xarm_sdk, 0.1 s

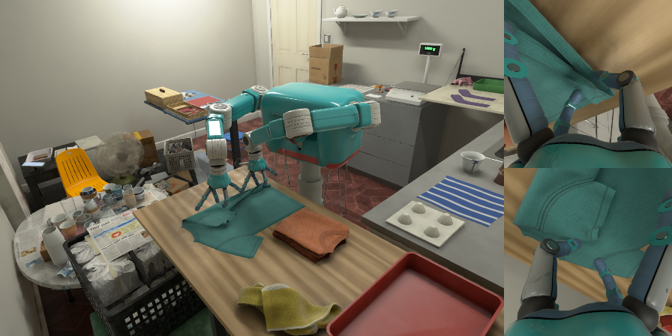R 577 -26 103, 6 -1 -100, 18 98 0, 28, tips 0 -21 123, 96 0 108, 0 21 123, -96 0 108. L 296 -75 26, 2 14 -99, -17 -97 -15, 28, tips 0 21 123, 96 0 108, 0 -21 123, -96 0 109. Base. Camera 1218 755 760, -64 -61 -46, -66 75 -7
right.set_servo_cartesian([576.9, -25.9, 102.7, -179.9, 3.7, 169.5])
right.set_gripper_position(190)
right.move_thumb(0.0, -20.7, 123.5)
right.move_index(96.0, 0.0, 108.3)
right.move_middle(0.0, 20.9, 123.3)
right.move_ring(-96.4, 0.0, 108.4)
left.set_servo_cartesian([296.1, -74.5, 26.2, -171.6, 0.1, -10.0])
left.set_gripper_position(188)
left.move_thumb(0.0, 20.5, 123.2)
left.move_index(96.0, 0.0, 108.3)
left.move_middle(0.0, -20.7, 123.1)
left.move_ring(-96.1, 0.0, 108.6)
base.move(0.0, 0.0, 0.0)

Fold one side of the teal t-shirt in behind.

right.set_servo_cartesian([577.0, -25.9, 102.7, -179.9, 3.7, 169.5])
right.set_gripper_position(188)
right.move_thumb(0.0, -20.8, 123.6)
right.move_index(96.1, 0.0, 108.3)
right.move_middle(0.0, 20.8, 123.4)
right.move_ring(-95.9, 0.0, 109.0)
left.set_servo_cartesian([296.0, -74.5, 26.1, -171.6, 0.1, -10.0])
left.set_gripper_position(122)
left.move_thumb(0.0, 16.1, 123.2)
left.move_index(95.6, 0.0, 108.8)
left.move_middle(0.0, -16.3, 123.1)
left.move_ring(-96.5, 0.0, 108.9)
